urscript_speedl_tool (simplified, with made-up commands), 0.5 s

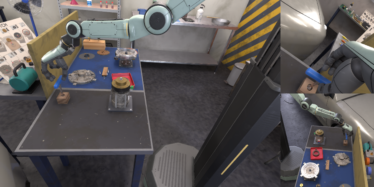R -369 431 646, 0 100 0, -100 0 -8, 33, tips 20 30 148, 30 82 150, 8 82 149, -13 48 80. Base. Camera 582, 6 61 79, 100 -9 0

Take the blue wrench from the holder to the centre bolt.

speedl(in_tool([0.000, 0.001, 0.035, -0.01, -0.01, -0.02]), a=5)
rq_move(210)
set_thumb([0.000, 0.011, 0.000])
set_index([0.000, -0.015, 0.000])
set_middle([0.000, -0.015, 0.000])
set_ring([0.000, 0.000, 0.000])
set_base([0.000, 0.000, 0.000])
